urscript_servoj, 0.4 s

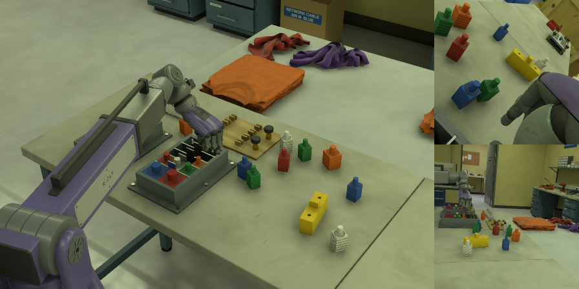R joints -39 92 134 -39 -97 94, 599 296 115, 1 -4 -100, 53 -85 4, 7, tips 15 29 122, 15 66 123, 6 36 87, -9 32 78, -18 32 70. Torso joints 652. Base. Camera -58 -935 1115, 39 72 -58, 87 -50 -3
servoj([-0.6851, 1.6031, 0.134, -0.6795, -1.6874, 1.6389])
rq_move(235)
set_thumb([0.015, 0.029, 0.122])
set_index([0.015, 0.066, 0.123])
set_middle([0.006, 0.036, 0.087])
set_ring([-0.009, 0.032, 0.078])
set_little([-0.018, 0.032, 0.070])
set_torso([0.652])
set_base([0.000, 0.000, 0.0000])

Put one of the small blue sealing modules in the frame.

servoj([-0.5248, 1.6035, 0.154, -0.6785, -1.5780, 1.5124])
rq_move(236)
set_little([-0.018, 0.033, 0.070])
